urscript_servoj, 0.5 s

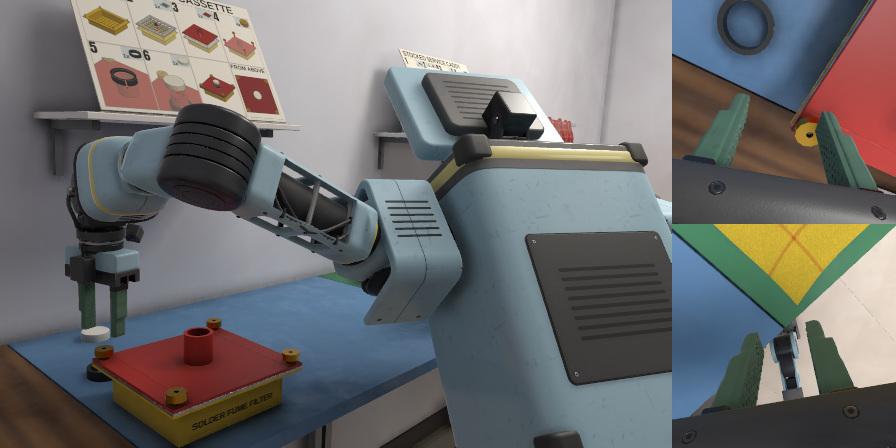R joints 132 51 -88 130 -80 94 -96, 397 -199 91, 0 -1 -100, -9 -100 1, 35. L joints 77 128 -59 104 114 -76 -67, 240 658 112, 0 0 -100, -74 -68 0, 55. Torso joints 305. Base. Camera -659 612 410, 93 -34 -15, -34 -94 4
servoj([2.3041, 0.8924, -1.5276, 2.2621, -1.3965, 1.6422, -1.6783]) # right
rq_move(173) # right
servoj([1.3406, 2.2328, -1.0336, 1.8132, 1.9918, -1.3201, -1.1679]) # left
rq_move(128) # left
set_torso([0.305])
set_base([0.000, 0.000, 0.0000])

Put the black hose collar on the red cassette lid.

servoj([1.2636, 2.1959, -0.9702, 1.7764, 2.0028, -1.3114, -0.8996]) # left
rq_move(121) # left
set_base([0.000, 0.000, 0.0002])
